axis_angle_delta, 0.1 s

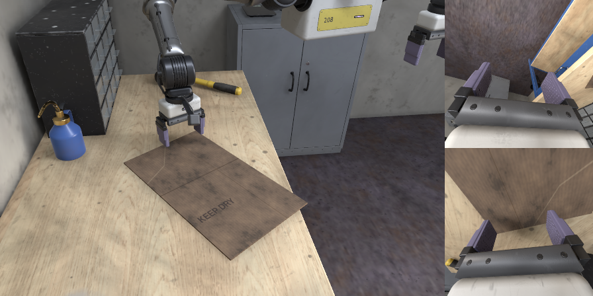R 337 -648 53, 0 0 -100, 26 -97 0, 94. L 504 -60 252, 0 0 -100, 0 -100 0, 94. Base. Camera 1137 -830 573, -77 29 -57, 34 94 0

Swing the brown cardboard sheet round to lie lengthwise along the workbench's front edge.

right position: 0.0 0.0 -2.2; rotation: 0.83 0.48 -0.28 0.1
left position: 0.0 0.0 0.0
